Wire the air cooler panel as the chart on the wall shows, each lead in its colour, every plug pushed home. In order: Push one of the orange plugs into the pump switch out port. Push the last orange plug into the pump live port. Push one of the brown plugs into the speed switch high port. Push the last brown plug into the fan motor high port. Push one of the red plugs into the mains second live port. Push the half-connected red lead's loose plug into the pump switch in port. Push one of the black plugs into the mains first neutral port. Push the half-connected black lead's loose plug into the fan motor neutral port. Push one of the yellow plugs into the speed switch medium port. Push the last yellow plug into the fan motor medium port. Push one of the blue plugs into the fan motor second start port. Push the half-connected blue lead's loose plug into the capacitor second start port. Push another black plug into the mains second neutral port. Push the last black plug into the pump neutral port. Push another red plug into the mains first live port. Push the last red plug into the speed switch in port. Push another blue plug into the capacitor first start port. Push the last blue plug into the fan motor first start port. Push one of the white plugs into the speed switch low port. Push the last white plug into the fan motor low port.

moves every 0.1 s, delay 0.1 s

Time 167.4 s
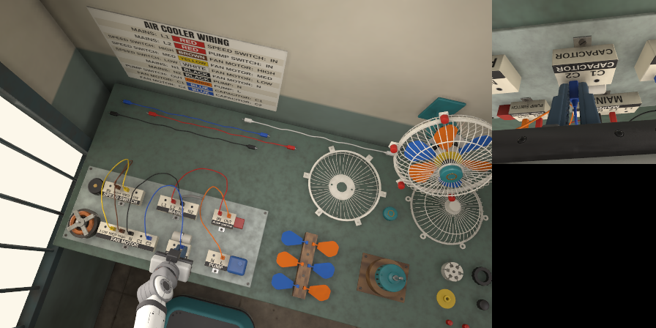C574 R450804268513585552403500524011e450696166

R500499500500500500507
hold
hold
R500497499500500500504
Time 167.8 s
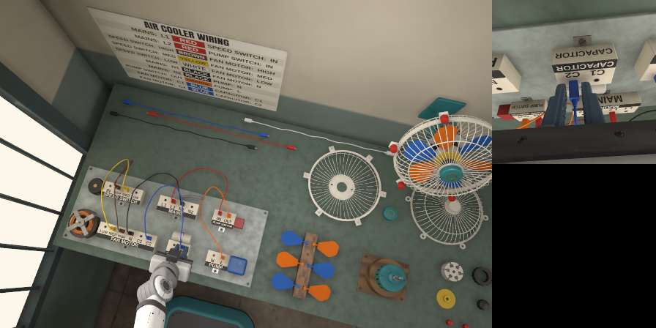C574 R450804268513585552403500524018e450696166

R498486492
R496472486500501501500
R496463485503504504500
R497462490505508508500
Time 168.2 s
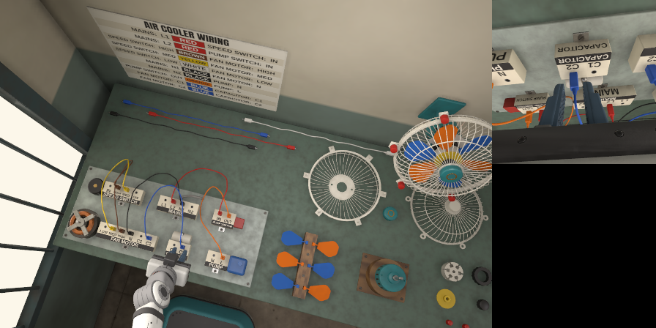C574 R449796265512585552403499525022e450696159

R499464502506512511500
R498466512506514512500
R491474517504513513500
R483482516501512515500
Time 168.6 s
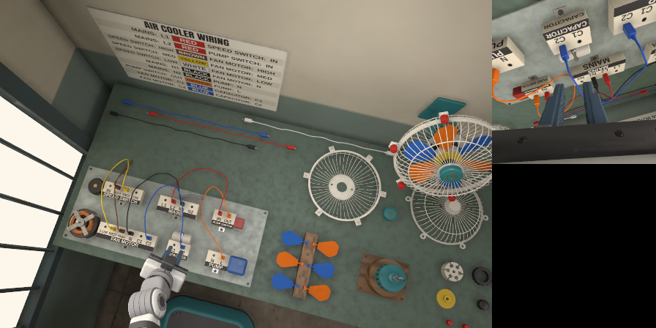C574 R448782266509582557410482540022e451698148

R477491523498511516500
R474497533496511516500
R473500538495511515500
R473499538495511516500
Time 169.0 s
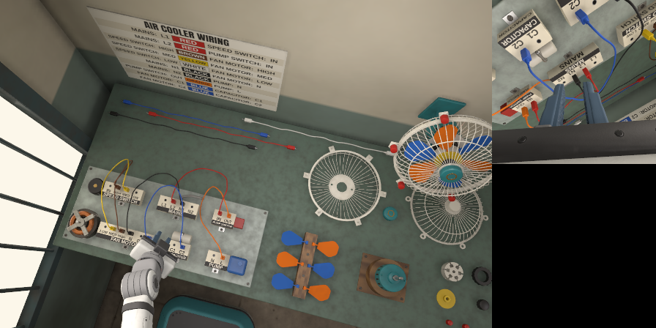C574 R438779277500585553423466554022e451696157

R473499537495511516500
R474499538495511516500
R474499538495511516500
R474499537495511516500
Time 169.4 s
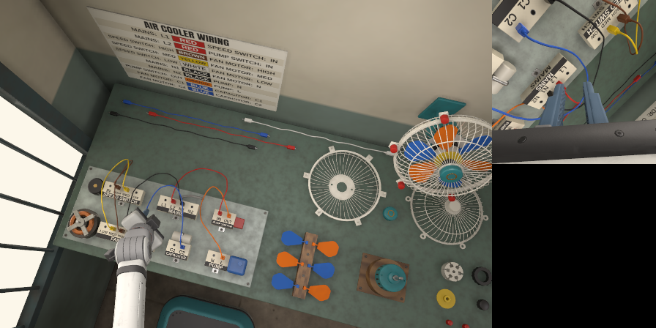C574 R427778292489588547442456569022e448696175

R475499537495510515500
R477499534496509514500
R485499521497506509500
R494499508
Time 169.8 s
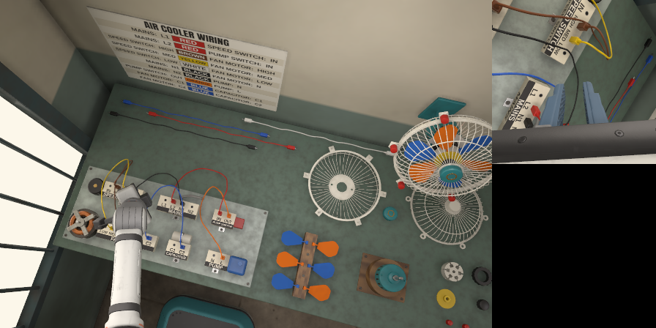C574 R417778306478588543462452579022e445699192

hold
hold
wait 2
R501500499
R501501499
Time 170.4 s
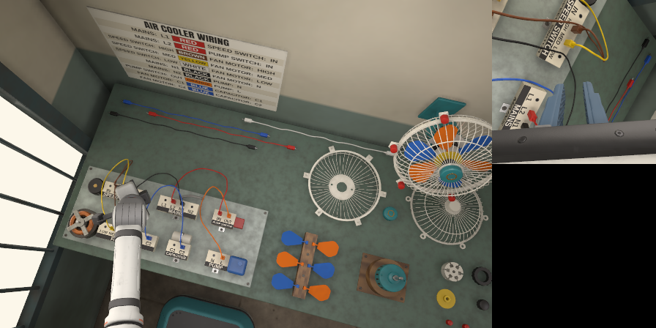C574 R416778306477588542463452579022e445700194

hold
hold
hold
B502500500
B510500500
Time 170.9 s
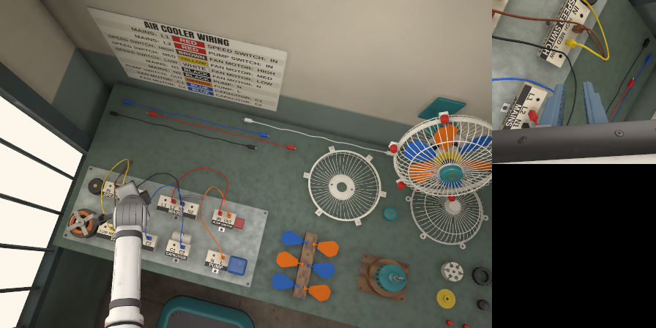C574 R417778306477588542463452579022e445700194

B522500500
R500501502500500501500 B533500500
B541500501
B545500501
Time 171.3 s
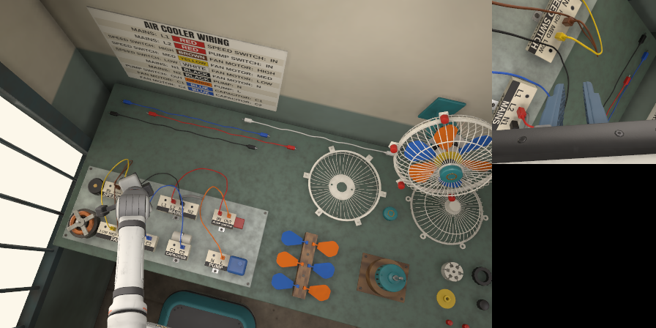C574 R418778314477587543463452579022e447700202

B546500501
B542500501
B535500501
B525500501
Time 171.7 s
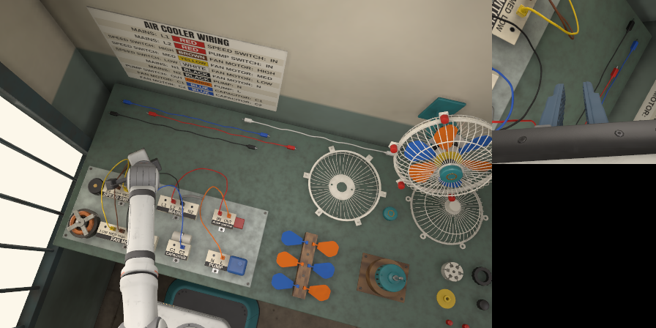C574 R422778332476587542463451579022e451700219

B514500501
hold
hold
hold
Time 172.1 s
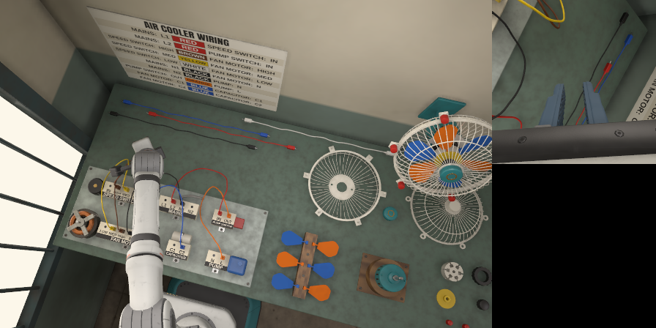C574 R424778338476587542463452579022e452700225

hold
R492504511497503506500 B500500500
R484509522493507512500
R480514530491508515500
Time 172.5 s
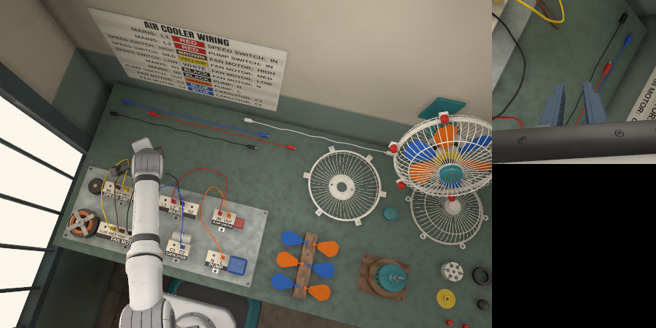C574 R423778339475587542466451580022e452700227

R480513529491508515500
R480510528492508516500
R480511529492507516500
R480512529492507516500
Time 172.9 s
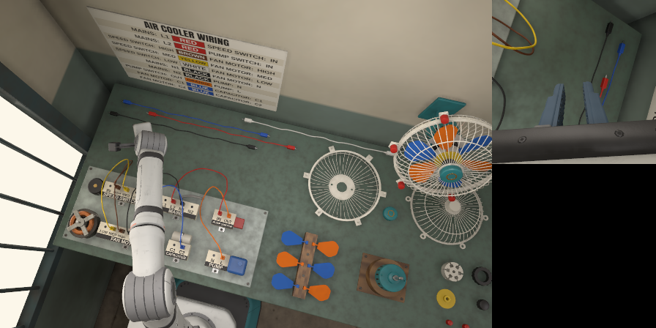C574 R414783351461586534485458589022e450707243

R480512528492507516500
R480512528492506516500
R480512529492506517500
R479512530492506517500
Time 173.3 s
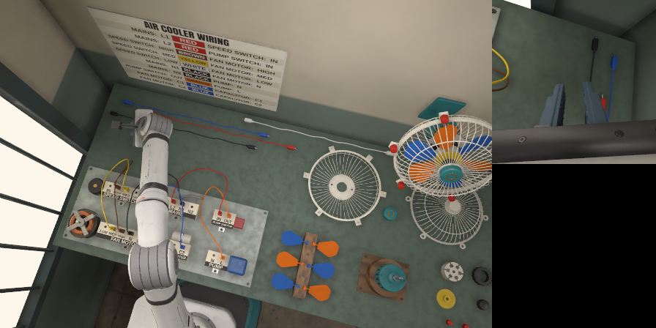C574 R406788362446579528502468595022e449715257

R479512529492505517500
R479513528493504517500
R480515527493504518500
R481520523492504517500
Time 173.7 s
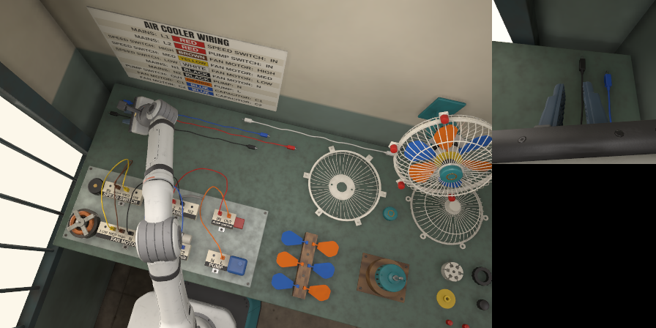C574 R397793374431568524515481597022e449728271

R483524518491504515500
R487525511492503511500
R491523505495502507500
R496514502498501504500
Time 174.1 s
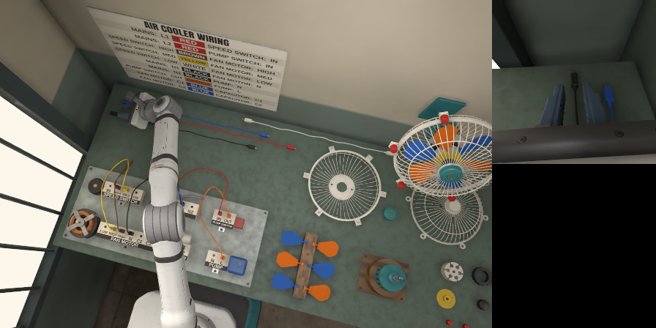C574 R391801381420556521522496597022e448742282

R498505500
hold
hold
hold
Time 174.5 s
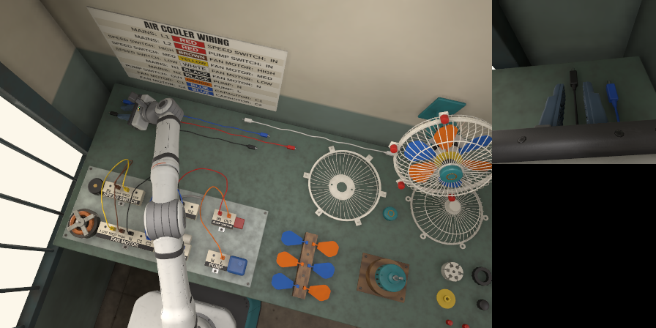C574 R389806382417553520524500597022e448744284

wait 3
R500500501
hold
R500500500
hold
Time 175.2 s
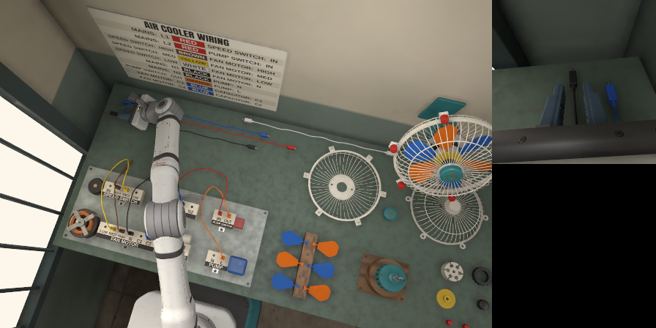C574 R389806383418553520524500597022e447744284

R495501500
R486504503500499500500
R480507504
R481509504
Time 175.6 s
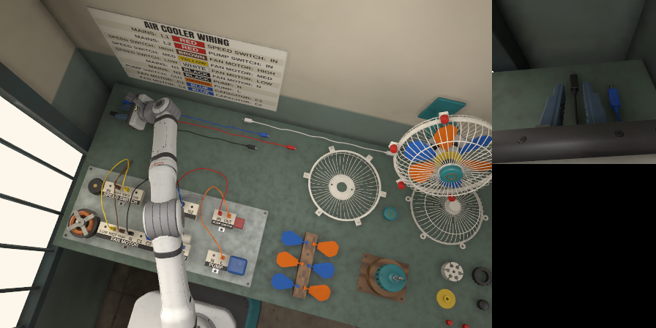C574 R385807383417553519523500597022e446746284

R486509502
R490509502
R494509501
R498509501
